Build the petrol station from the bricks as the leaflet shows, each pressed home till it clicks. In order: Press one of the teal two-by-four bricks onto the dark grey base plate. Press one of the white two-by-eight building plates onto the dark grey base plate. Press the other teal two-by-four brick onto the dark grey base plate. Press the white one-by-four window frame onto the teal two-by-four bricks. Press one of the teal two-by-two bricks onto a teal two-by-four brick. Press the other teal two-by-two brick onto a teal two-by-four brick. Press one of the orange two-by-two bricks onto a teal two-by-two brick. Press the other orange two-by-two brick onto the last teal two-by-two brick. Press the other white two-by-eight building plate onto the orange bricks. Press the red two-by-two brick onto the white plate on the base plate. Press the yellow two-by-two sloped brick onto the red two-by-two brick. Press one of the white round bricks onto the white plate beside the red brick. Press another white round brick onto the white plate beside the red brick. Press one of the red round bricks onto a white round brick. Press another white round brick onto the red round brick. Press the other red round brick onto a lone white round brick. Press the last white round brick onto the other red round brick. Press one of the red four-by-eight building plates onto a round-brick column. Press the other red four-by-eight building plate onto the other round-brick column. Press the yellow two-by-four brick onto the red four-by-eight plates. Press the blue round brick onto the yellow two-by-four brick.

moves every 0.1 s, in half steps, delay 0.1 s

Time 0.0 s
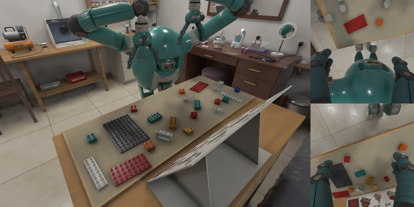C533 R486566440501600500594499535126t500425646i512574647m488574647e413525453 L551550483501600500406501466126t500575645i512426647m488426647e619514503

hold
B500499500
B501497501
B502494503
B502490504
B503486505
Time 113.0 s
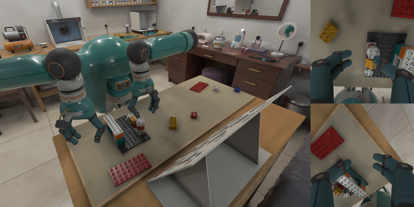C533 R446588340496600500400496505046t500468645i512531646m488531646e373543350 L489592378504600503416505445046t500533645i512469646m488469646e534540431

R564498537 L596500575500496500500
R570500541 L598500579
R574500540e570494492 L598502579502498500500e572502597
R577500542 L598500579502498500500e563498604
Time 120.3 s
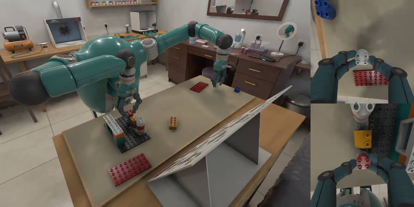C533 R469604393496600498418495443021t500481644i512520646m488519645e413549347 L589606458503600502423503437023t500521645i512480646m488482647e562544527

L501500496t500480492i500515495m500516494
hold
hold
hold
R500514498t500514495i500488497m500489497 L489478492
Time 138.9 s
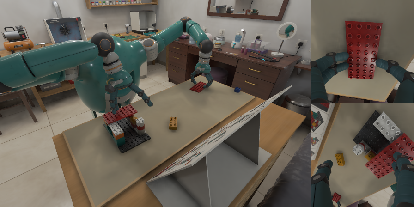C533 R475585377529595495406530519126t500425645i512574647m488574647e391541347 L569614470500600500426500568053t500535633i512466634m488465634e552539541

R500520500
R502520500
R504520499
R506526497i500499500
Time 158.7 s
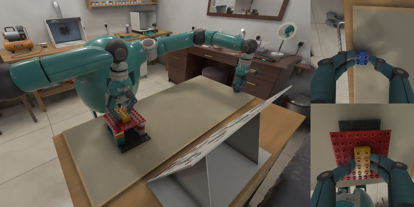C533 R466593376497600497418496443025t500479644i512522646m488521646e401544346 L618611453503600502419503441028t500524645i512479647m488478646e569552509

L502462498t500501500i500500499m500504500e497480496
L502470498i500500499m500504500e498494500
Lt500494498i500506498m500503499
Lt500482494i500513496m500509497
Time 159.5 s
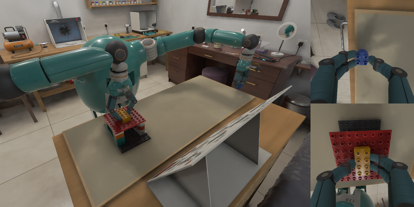C533 R466593376497600497418496443025t500479644i512522646m488521646e400544346 L618605453502600502419503441022t500521645i512481646m488482646e569550509

R500502498t500498500i500502500m500502500 L456430474
R500496500t500497500i500503500m500503500 L434412465
R500476500t500496500i500503500m500503500 L417410459
R498452498t500493500i500506500m500506500 L409422454t500478491i500519493m500515494
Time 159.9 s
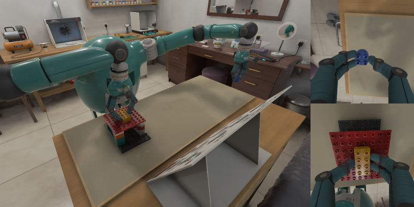C533 R466592376496600497418495443032t500476644i512525646m488524646e401544346 L607590447503600502419503441022t500521645i512481646m488482646e568547509

R484436490500502500500t500494501i500504500 L404452453t500476489i500521492m500518493
R465436481500506500500i500503500 L406482451500502502500t500473487i500523491m500520492e499488482
R436460465500512498500t500498501e422482509 L406496451e501490480
R410486452502518498500e389494512 L406500453t500476489i500521492m500517493
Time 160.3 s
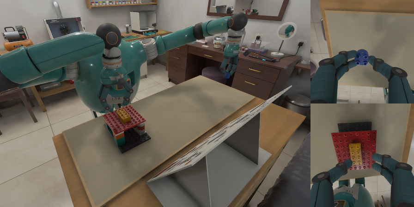C533 R461580373497600497416496446043t500470645i512529646m488530646e397539348 L587581437503600502419504442022t500521645i512481646m488482646e568543506

R397498444502520498500 L404502453t500479491i500519493m500515494
R395500442502520498500 L406500453t500482493i500517494m500513495
R395500442502520500500 L406500453500502502500
R395500442502520500500 L406500453
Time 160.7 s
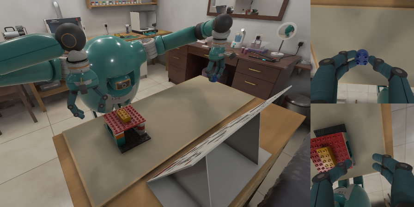C533 R439579361499600499409499459044t500469645i512530646m488530646e371539352 L567581427503600502419504442022t500521645i512481646m488482646e568542499

R395500444502520500500 L406502453
R402500447500520500500 L406500453e493492436
R426500460500514500500 L406500453e488488433
R452502474500508500500 L406500453e484488428
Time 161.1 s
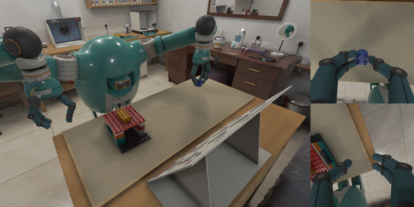C533 R418579349500600500404500473044t500469646i512530646m488530646e349540364 L547581416504600502418504442022t500521645i512481646m488482646e568542486

R478500487500504500500 L406502453
L408502452500502502500
L408500452
L406500453
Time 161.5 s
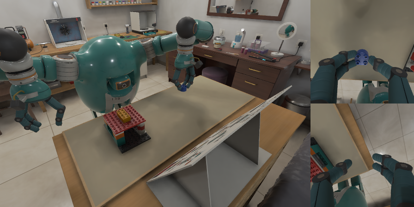C533 R414579347500600500403500475044t500469646i512530646m488530646e344540368 L527581406503600502418504443022t500521645i512481646m488482646e563540469

L406500453
L406500453e451488424
L408500452e445484429
L408500452
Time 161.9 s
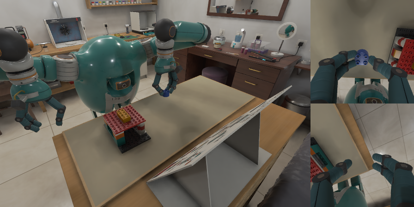C533 R414579347500600500403500475044t500469646i512530646m488530646e345540368 L506581396503600502418504443022t500521645i512481646m488482646e554538452

L406500453
L406502453
L406500453500502500500
L408500452
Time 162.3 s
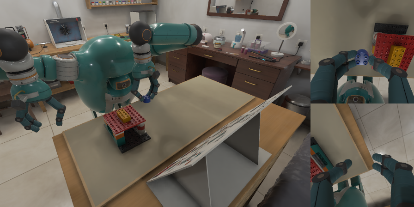C533 R414579347500600500403500475044t500469646i512530646m488530646e345540368 L486581385503600503418504443022t500521645i512481646m488482646e540536437

L415500457
L426504462
L448512473
L467520484
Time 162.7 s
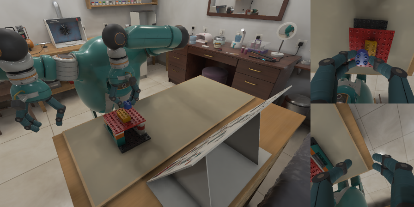C533 R414579347500600500403500475044t500469646i512530646m488530646e345540368 L469581377503600503417505444022t500521645i512481646m488482646e523535426

L487514494
hold
L500500500498500500500
hold
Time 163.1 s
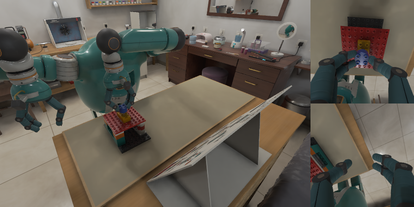C533 R414579347500600500403500475044t500469646i512530646m488530646e344540368 L466584375503600502417504444022t500521645i512481646m488482646e519537424

hold
L500506498502502502500
L498510498504502501500
L498512498
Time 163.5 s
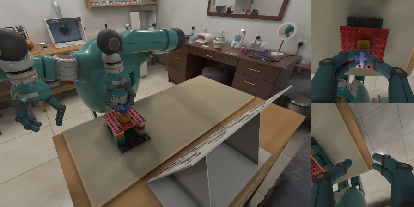C533 R414579347500600500403500475044t500469646i512530646m488530646e344540368 L466585375503600503417504445022t500521645i512481646m488482646e519537424

L498512500
L500516500
L500518500
L502520500t500480492i500519493m500514495
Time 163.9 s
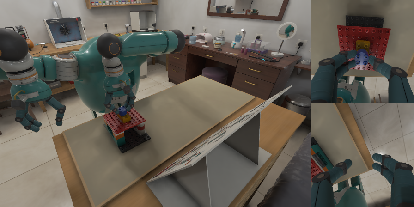C533 R414579347500600500403500475044t500469646i512530646m488530646e344540368 L466587375503600504417504445022t500521645i512481646m488482646e519538423

L502526502t500478491i500521492m500516494
L502522502t500475489i500523491m500518493
Lt500473487m500519492
Lm500519493
Li500522492
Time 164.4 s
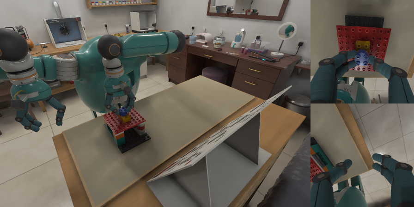C533 R414579347500600500403500475044t500469646i512530646m488530646e344540368 L465588375502600503417504445021t500520644i512481646m488483645e519539423

L502520500t500480491i500517494m500514495
L502512500t500493498i500506499m500505499
L502506500t500501500i500499500m500499500
L500502500t500502500i500498500m500498500
L500496500t500503500i500497500m500497500
L502474502t500503500i500496500m500496500
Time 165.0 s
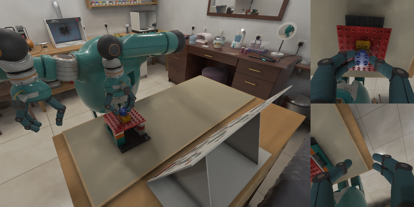C533 R414579347500600500403500475044t500469645i512530646m488530646e344540368 L466588375503600504417504445026t500523645i512479646m488480645e519539423

L509452507t500513500i500487500m500485500
L530444526500498500500t500517501i500482501m500481501
L551450549500496500500m500484501
L575470572498494502500i500491500e587480556
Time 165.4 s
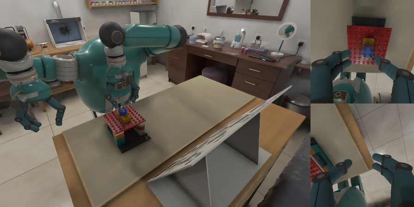C533 R414579347500600500403500475044t500469646i512530646m488530646e344540368 L470578379503600504417504444055t500537645i512465647m488465646e521535425

L589490584498494502500e603492572
L596500591498494502500e605500584
R500500500 L594500592500492500500i500499500m500499500
L594500592500492500500
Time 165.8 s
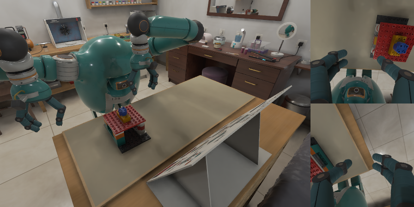C533 R414579347500600500403500475044t500469645i512530646m488530646e344540368 L489576397501600501420502440064t500541646i512460647m488460647e542533440

L594502590500494502500
L593502588500494502500
L588504582500494500500
L566512563500496500500
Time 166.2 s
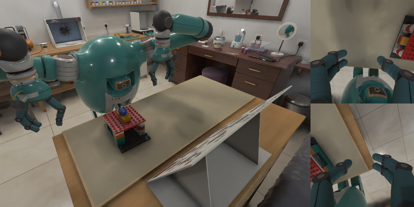C533 R414579347500600500403500475044t500469646i512530646m488530646e344540368 L509576416500600500423500436065t500542646i512459647m488460647e559535463

L542520540e523510565
L519516518502498500500
hold
L500500500
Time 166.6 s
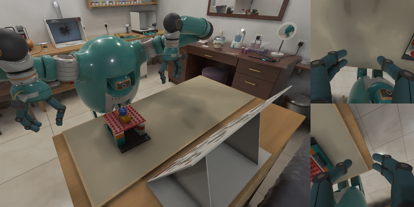C533 R414579347500600500403500475044t500469646i512530646m488530646e344540368 L516579424500600500424500435065t500542646i512459647m488459647e565538478

hold
hold
hold
hold
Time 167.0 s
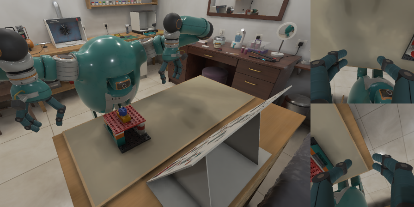C533 R414579347500600500403500475044t500469646i512530646m488530646e344540368 L516579424500600500424500435065t500542646i512459647m488459647e565538478

hold
hold
hold
hold
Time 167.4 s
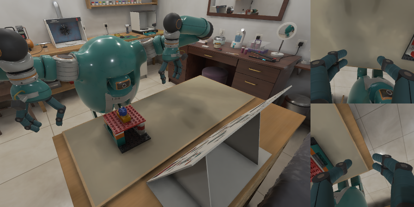C533 R414579347500600500403500475044t500469646i512530646m488530646e344540368 L516579424500600500424500435065t500542646i512459647m488459647e565538478

hold
hold
hold
hold
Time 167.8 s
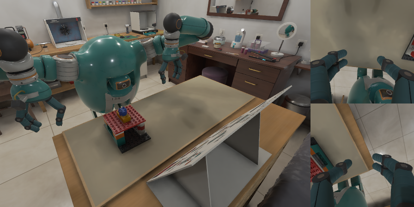C533 R414579347500600500403500475044t500469646i512530646m488530646e344540368 L516579424500600500424500435065t500542646i512459647m488459647e565538478

done
